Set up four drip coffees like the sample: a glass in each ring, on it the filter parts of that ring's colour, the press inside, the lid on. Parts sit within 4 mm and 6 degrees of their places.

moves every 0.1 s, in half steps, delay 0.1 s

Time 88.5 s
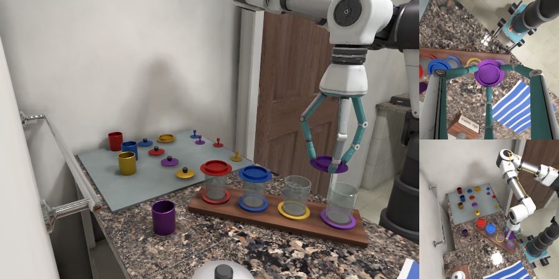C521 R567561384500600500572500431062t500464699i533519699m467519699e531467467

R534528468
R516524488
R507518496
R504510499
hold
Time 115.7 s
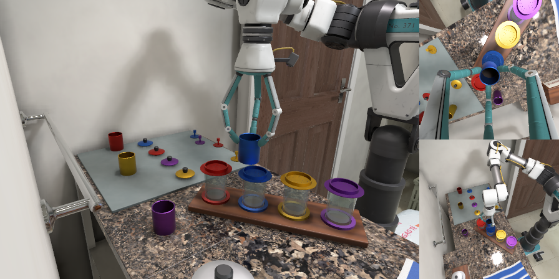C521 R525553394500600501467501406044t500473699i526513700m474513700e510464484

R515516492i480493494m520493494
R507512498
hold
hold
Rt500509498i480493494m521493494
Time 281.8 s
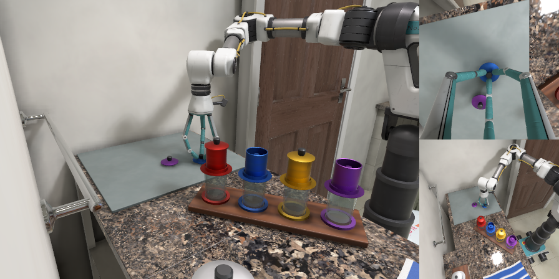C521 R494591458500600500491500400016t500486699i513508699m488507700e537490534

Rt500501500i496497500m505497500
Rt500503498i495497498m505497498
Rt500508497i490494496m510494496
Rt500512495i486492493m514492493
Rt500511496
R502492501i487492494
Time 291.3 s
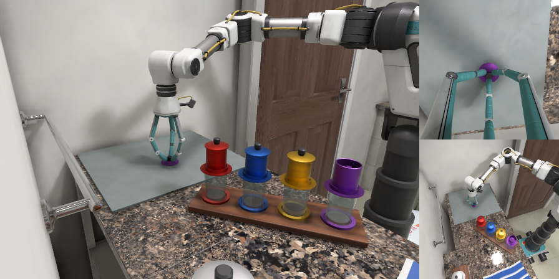C521 R468591453500600501491501400014t500486700i511507700m489507700e529490517

Rt500505498i494496497m505497498
Rt500509496i489493495m510494495
R502498499t500512494i485491492m515491492
Ri485491493m515492493
R502492499t500511496m514492494
R502480501i486491494
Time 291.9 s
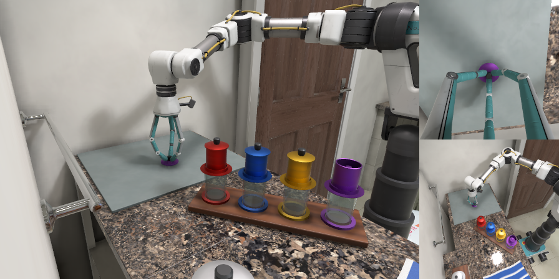C521 R468591453500600501491501400011t500488699i510506699m490506699e529490517

R507458498
R515432492e505478510
R533412478e508472515
R555404462e510464515
R576408447500500500500
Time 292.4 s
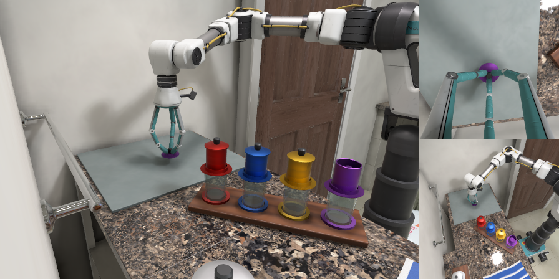C521 R470582452500600500491500400011t500488699i510506700m490506699e530487519

R591418437
R601430431
R608440427
R611446424e496476484
R612452422e493476475
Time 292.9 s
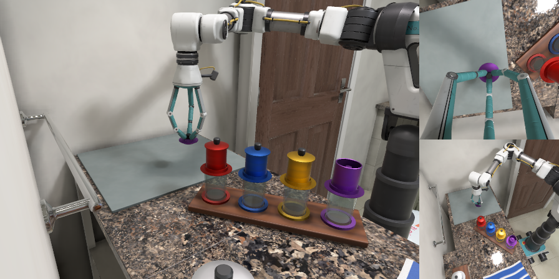C521 R487566439499600500491500400011t500488699i510506700m490506699e530482520

R613454420e491470466
R612456422
R612456422
R612456422
R614456423e489468443
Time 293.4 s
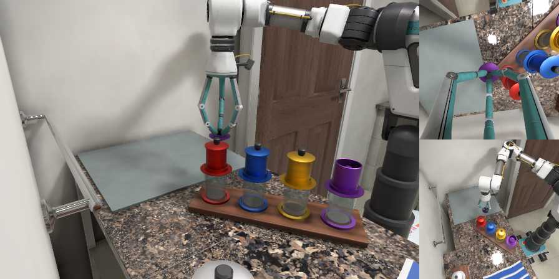C521 R510557423499600500491500400011t500488699i510506699m490506699e528476512

R614456423e491464437
R614456423e493462431
R612456422e496460428
R612456422
R612456422
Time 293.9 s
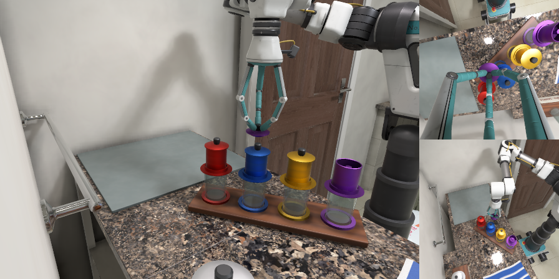C521 R532548407499600500491500400011t500488699i510506699m490506699e526468497

R615456421
R615460421t500510497e511462405
R615468421e516462403
R615476421e521466400
R607494427e521478404
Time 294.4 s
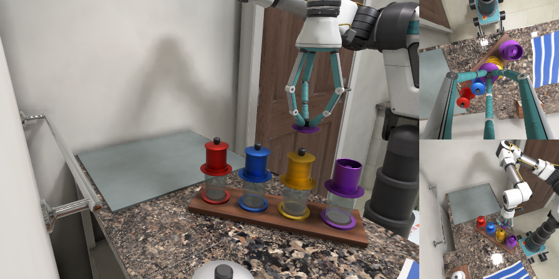C521 R555540390500600501491501400011t500488699i510506699m490506699e528459476

R593516437
R567532455
R541536474
R520532489
R509524498i485491493
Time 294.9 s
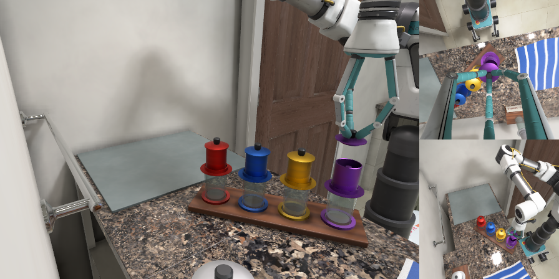C521 R572543378500600501491501400011t500488699i510506699m490506699e532457458

R504516501
hold
hold
hold
hold
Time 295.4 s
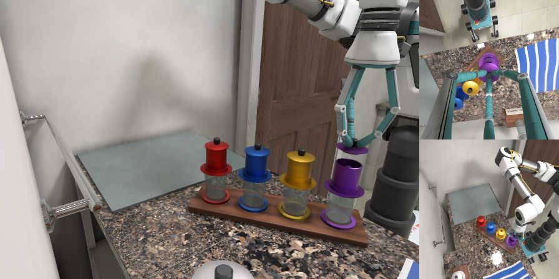C521 R572547378500600500491500400011t500488699i509506699m490506699e531459458

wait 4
R503510497
R503522497
R503532497
R502534499
R504530499
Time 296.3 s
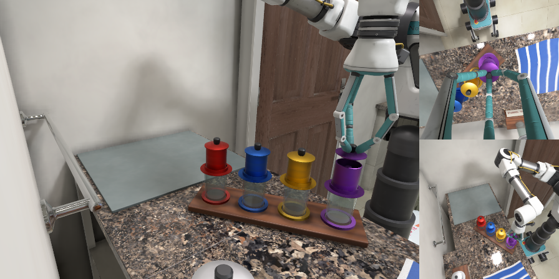C521 R572550378500600501491501400011t500488699i509506699m490506699e531460457

R504524499
R504516499
R504510499
hold
hold
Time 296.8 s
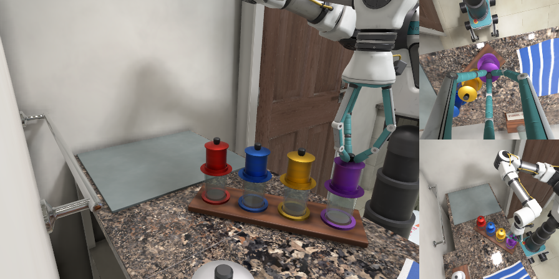C521 R572555378500600500491500400011t500488699i509506699m490506699e530463456

hold
R502500499t500507498i489493496m511495496
Rt500502500i496498499m504498499
Rt500499500i501500500m499500500
Ri501501500m499501500
Rt500499500i501501500m498501500
Rt500498500i502501500m498501500
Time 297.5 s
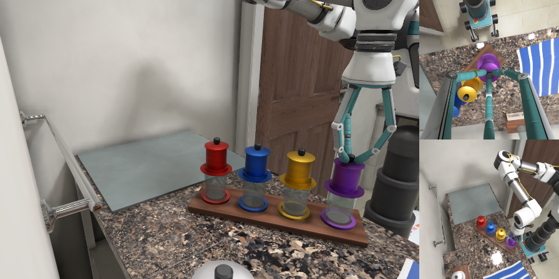C521 R572555378500600500491500400015t500486699i511507700m488507699e530464456

Rt500494500i506503500m495503500
Rt500489500i512507500m491505500
Ri514508500m491505500
Ri512506499
Ri502501500
Ri497498500
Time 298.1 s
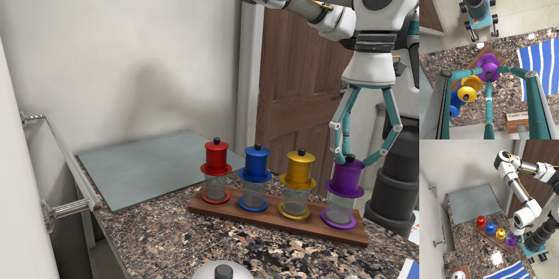C521 R572555378500600500491500400041t500474700i526515699m478513699e530464456

R504496501
R504484501
R501470502e503480511
R487452515
R469440535
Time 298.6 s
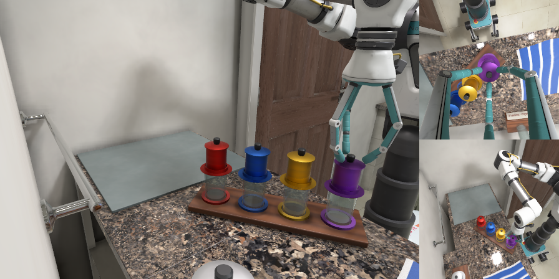C521 R572553378500600500491500400040t500474700i523513699m477513699e530463456

R444442563
R424454584
R417466593e484506627
R423476586e491508618
R444484565e497504591
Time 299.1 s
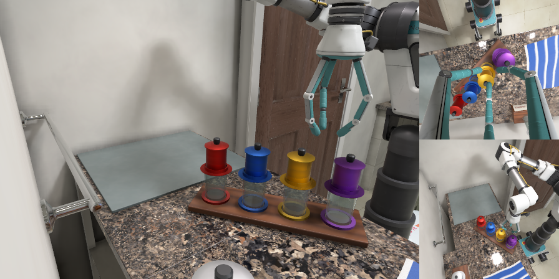C521 R561543390500600500491500400040t500474700i523513699m477513699e528460475

R463488543e499506560
R481494522
R493496508
hold
hold
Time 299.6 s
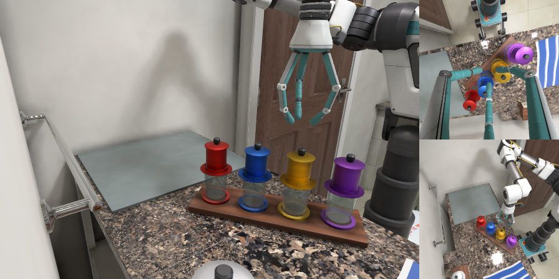C521 R552542400500600500491500400040t500474700i523513699m477513699e527460487

hold
hold
hold
hold
hold
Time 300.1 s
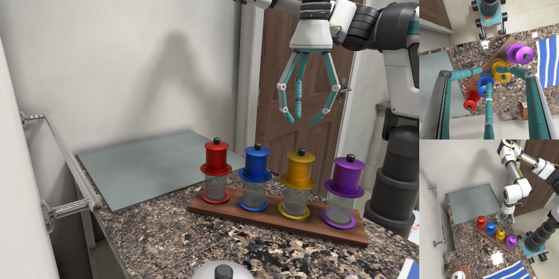C521 R552541400500600500491500400040t500474700i523513699m477513699e527460487

hold
hold
hold
hold
hold
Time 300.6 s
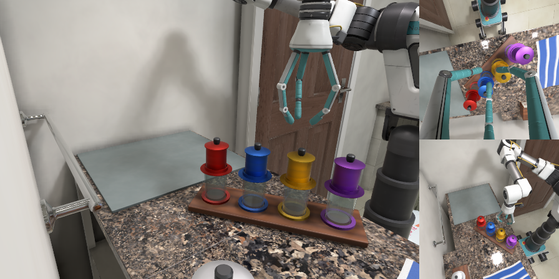C521 R552541400500600500491500400040t500474700i523513699m477513699e527460487

done
